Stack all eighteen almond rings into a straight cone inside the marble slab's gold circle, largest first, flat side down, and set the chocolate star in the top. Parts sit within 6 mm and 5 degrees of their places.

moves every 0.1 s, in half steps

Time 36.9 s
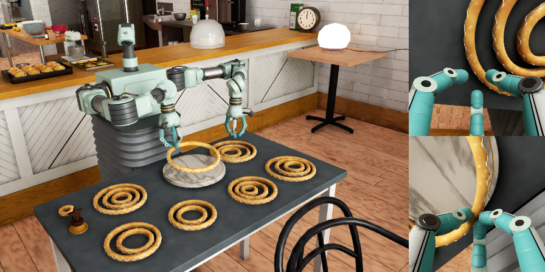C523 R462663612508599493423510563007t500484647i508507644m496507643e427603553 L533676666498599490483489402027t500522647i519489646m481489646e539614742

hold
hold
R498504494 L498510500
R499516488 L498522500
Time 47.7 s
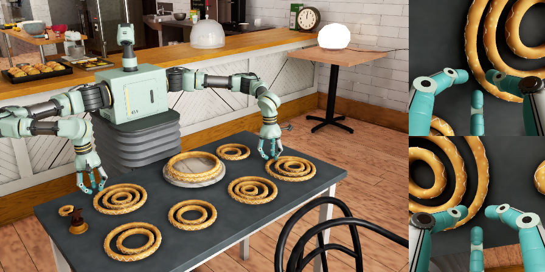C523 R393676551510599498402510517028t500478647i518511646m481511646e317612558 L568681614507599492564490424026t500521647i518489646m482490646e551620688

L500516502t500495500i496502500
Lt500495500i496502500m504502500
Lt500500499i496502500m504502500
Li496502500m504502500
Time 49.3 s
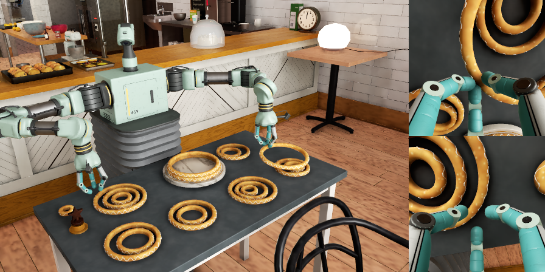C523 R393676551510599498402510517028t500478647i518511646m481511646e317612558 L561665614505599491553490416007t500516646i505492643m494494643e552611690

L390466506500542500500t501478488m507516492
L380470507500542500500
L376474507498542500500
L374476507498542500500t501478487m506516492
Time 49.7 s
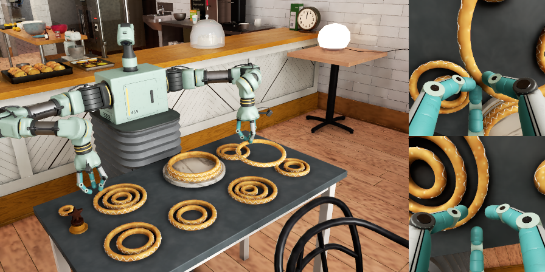C523 R393676551510599498402510517028t500478647i518511646m481511646e317612558 L540660615503599490529490405006t500516647i505492643m494494643e552609690

L376480507500542500500
L374482507500540500500
L374486507500540502500
L376488507500542502500t501478487i490512491m508515492
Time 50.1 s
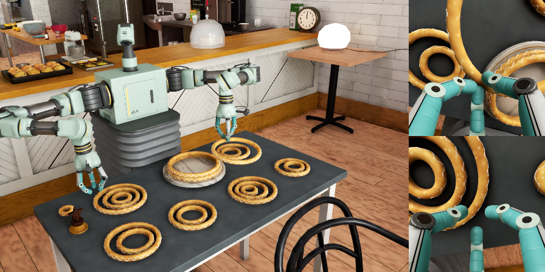C523 R393676550510599498402510517028t500478647i518511646m481511646e317612558 L517657617501599490504490401007t500516647i501492641m491496644e551607683

L382490507500542502500t501478487i493512493
L396492506498542500500t500485492i494508495m521507487
L416496506500540502500t500489494
L440498504500532502500t500506505i512498509m501492504
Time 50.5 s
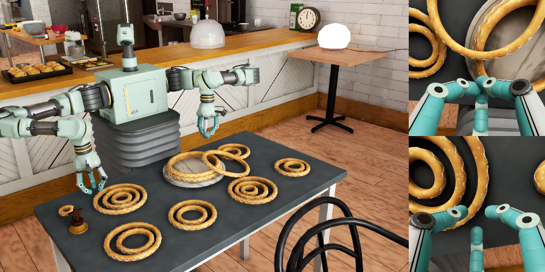C523 R393676550510599498402510517028t500478647i518511646m481511646e317612558 L498656617498599490478490403000t500506643i498496638m490502643e549606672

L468498504500520502500t500503504i510500508m502493504
Lt500501503m504495503
Lt500496500i500502502m505500500
Lt500499500i502499501m501500500
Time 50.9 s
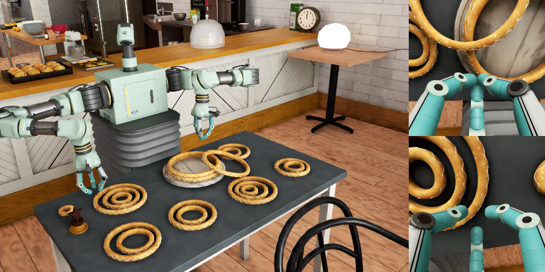C523 R393676550510599498402510517028t500478647i518511646m481511646e317612558 L494656618497599490469490405001t500509647i507496646m492496647e548606670

L500498502500494500500t500511500i510494500m490494499
L500498500502486500500t500514500i512493500m488493500
L500498498504476500500t500511500i509495500m490494500
L500498496506466500500
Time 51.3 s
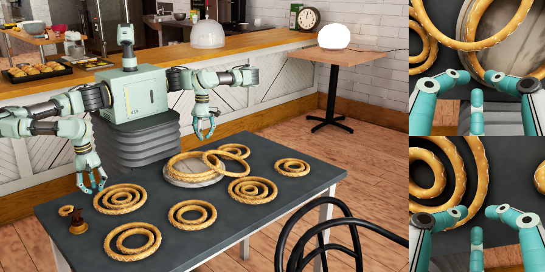C523 R393676550510599498402510517028t500478647i518511646m481511646e317612558 L494656617498600491476491403025t500521647i517490647m483490647e548606669

L500498494506460498500i502499500
L499500490508456497500
L501500488508456499500
L501500486508456501500
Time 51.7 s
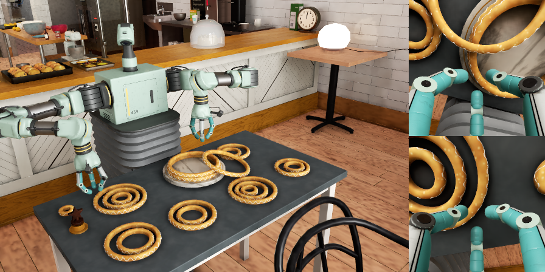C523 R393676550510599498402510517028t500478647i518511646m481511646e317612558 L494656615500600496502496400028t500522647i519489647m481489647e546606664

L501500484506456502500
L501500480506456502500
L500502478506456502500
L500502476506456502500
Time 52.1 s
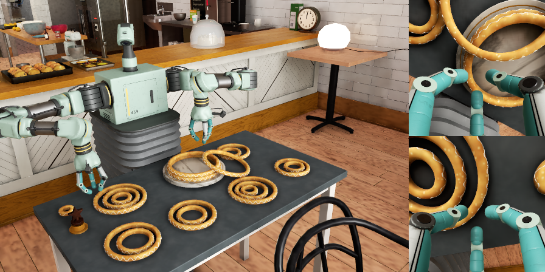C523 R393676550510599498402510517028t500478647i518511646m481511646e317612558 L494657612500600500530500405028t500522647i519489647m481489647e545607660

L502502474506456502500
L502500472506456504500
L502502470506456504500
L502502470506456504500
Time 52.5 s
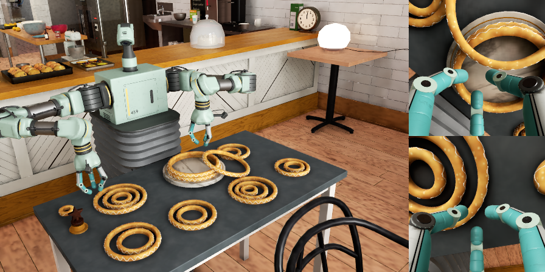C523 R393676550510599498402510517028t500478647i518511646m481511646e317612558 L494657606497600504555505417028t500522647i519489647m481489647e543609655

L502502472504456504500
L502500474504456506500
L502500476504458506500
L502500478504458506500
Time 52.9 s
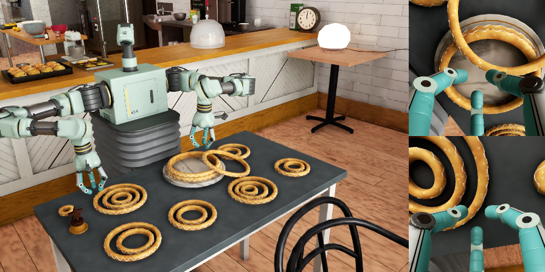C523 R393676550510599498402510517028t500478647i518511646m481511646e317612558 L494658601493600506575510435028t500522647i519489647m481489647e541612652

L503502480502456506500
L501502482502456506500
L501500486502456506500
L501500488503456508500
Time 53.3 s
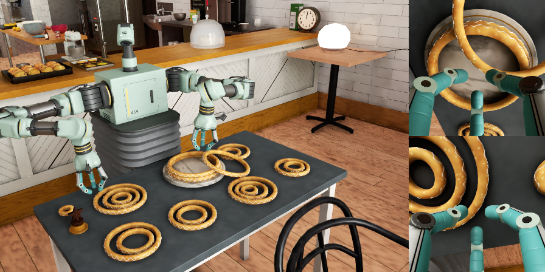C523 R393676550510599498402510517028t500478647i518511646m481511646e317612558 L494659597487599506590514458028t500522647i519489647m481489647e540615650

L501498490503456508500
L501500492501456508500
L502500494500458506500e500530504
L502500496500458506500
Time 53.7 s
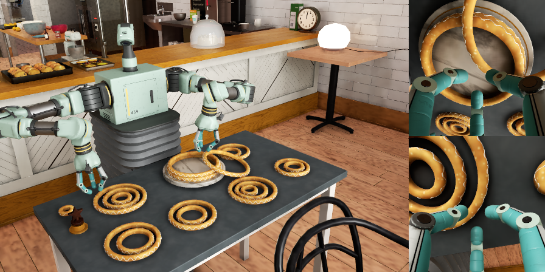C523 R393676550510599498402510517028t500478647i518511646m481511646e317612558 L494659595481598503597519485028t500522647i519489647m481489647e540620651

L502498498500462506500
L502498500500468506500
L500498500500480504500
L500498502
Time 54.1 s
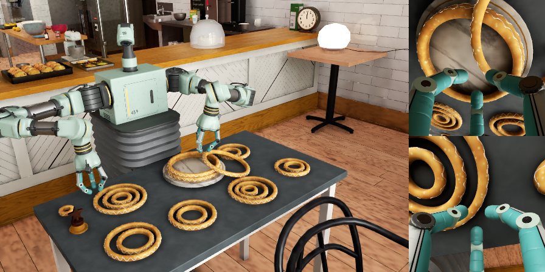C523 R393676550510599498402510517028t500478647i518511646m481511646e317612558 L494659594478598499597522505028t500522647i519489647m481489647e541624652

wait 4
L500498504
hold
L500498504
hold
hold
L504504504
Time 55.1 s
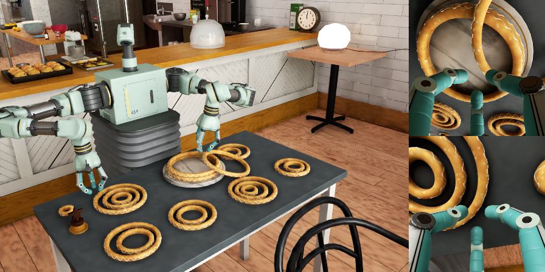C523 R393676550510599498402510517028t500478647i518511646m481511646e317612558 L494659594478597499597522506028t500522647i519489647m481489647e541624652

L506508506
L508512505498500498500
L508512505
L504516504
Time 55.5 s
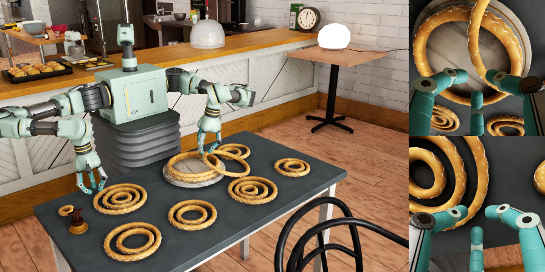C523 R393676550510599498402510517028t500478647i518511646m481511646e317612558 L496661594478598498597522505028t500522647i519489647m481489647e541625654

L502520502500500500500
L496524502
L494526502t500495500i496502500m504502500
L492522503i496503500m505503500
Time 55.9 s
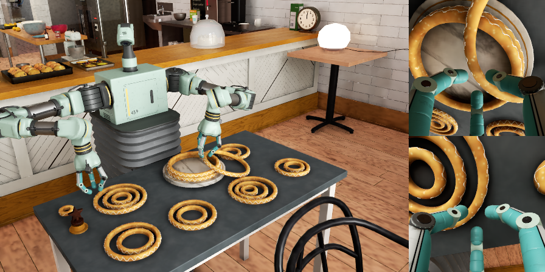C523 R393676550510599498402510517028t500478647i518511646m481511646e317612558 L496666594478598499597522506027t500521647i518489647m481489647e541628654

L494516500t500495500i496503500
L496508502t500495500i496503500m505503500
Lt500499500i495502500m501500500
Li495503500
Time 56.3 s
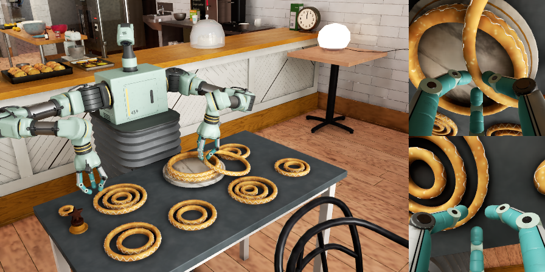C523 R393676550510599498402510517028t500478647i518511646m481511646e317612558 L495668594478598498597522505017t500517647i514492647m485491648e541629654

Lt500501499i495504499
Li494504499
Li494504499
Li494504499
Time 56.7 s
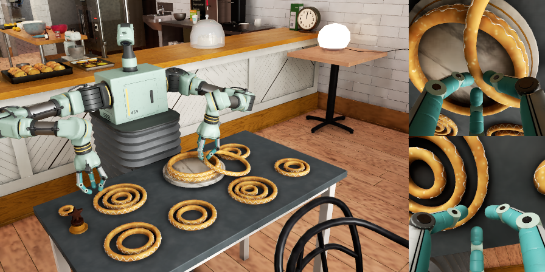C523 R393676550510599498402510517028t500478647i518511646m481511646e317612558 L495668594478598499597522505016t500518647i510493648m486491647e541630654

Li494505499
Lt500496498i494505496m505504497
Lt500488495i485510489m514509492
Lt500481491i478515482m521513486
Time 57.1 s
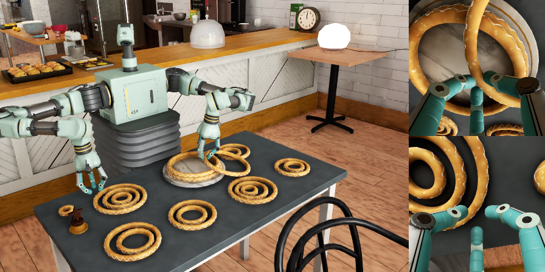C523 R393676550510599498402510517028t500478647i518511646m481511646e317612558 L495668594478598499597522506008t500518646i504494646m490494644e541630654

Lt500481490i480515483m519512487
Lt500481490
hold
L498490502500500496500
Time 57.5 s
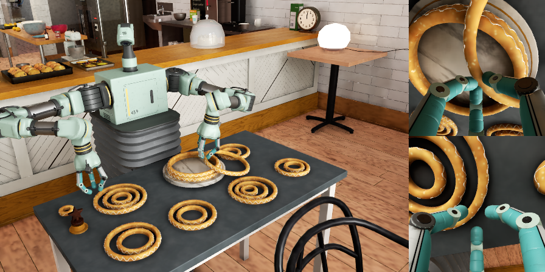C523 R393676550510599498402510517028t500478647i518511646m481511646e317612558 L495668594478598499597522505006t500516646i503495645m492494644e541630654

L498480502501500490500
L498460502501500482500
L496446502502500476500
L482444501502500470500i481515484
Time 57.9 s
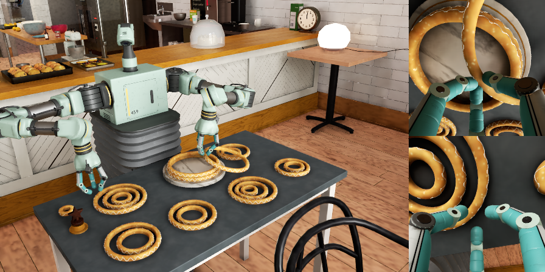C523 R393676550510599498402510517028t500478647i518511646m481511646e317612558 L495663594487599499599513506006t500517646i503495645m492495644e540623651

L466450500502500468500
L450464500502500468500
L438476498502500472500
L432488497503500480500
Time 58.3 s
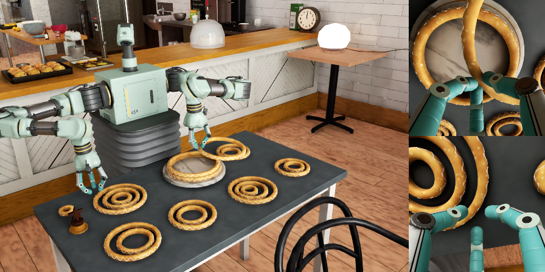C523 R393676550510599498402510517028t500478647i518511646m481511646e317612558 L487656594506600500600494506006t500517646i503495645m492495644e534612640

L430494497e456482445
L430498499500500498500e458492453
L428498499
L428500499
